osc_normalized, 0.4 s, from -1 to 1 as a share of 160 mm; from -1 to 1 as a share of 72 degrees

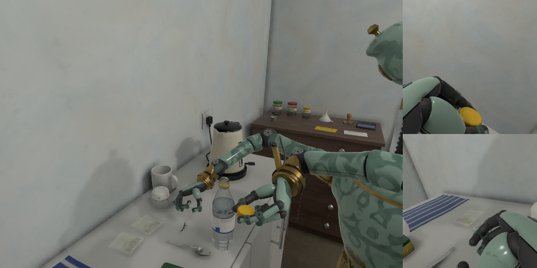R 518 -258 55, 26 82 -51, 95 -31 -2, 15, tips 13 19 90, 15 56 90, 5 37 61. L 474 39 262, 95 -7 -30, -8 -100 0, 8, tips 15 -24 103, 13 -52 105, 6 -38 52. Camera 634 384 552, -23 -91 -34, -97 25 -1

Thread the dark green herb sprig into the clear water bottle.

[0.045, 0.002, -0.113, -0.162, 0.047, -0.024, 0.54, 0.000, 0.000, 0.000, 0.000, 0.000, 0.000, 0.000, 0.000, 0.000, 0.000, 0.000, 0.000, 0.000, 0.000, 0.000, 1.00, -0.007, 0.001, 0.000, 0.000, 0.006, -0.001, 0.000, 0.000, 0.000]
